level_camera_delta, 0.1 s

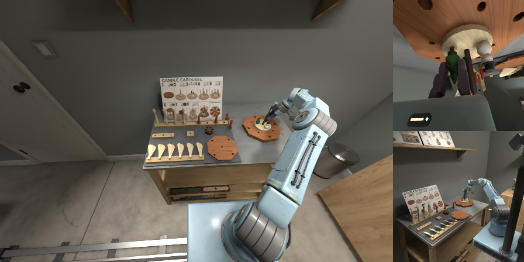R 476 574 648, -44 90 8, -21 -2 -98, 20. Base. Camera 661, 0 73 68, 100 0 0

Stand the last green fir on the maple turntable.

R500505500500500500480 B500500500
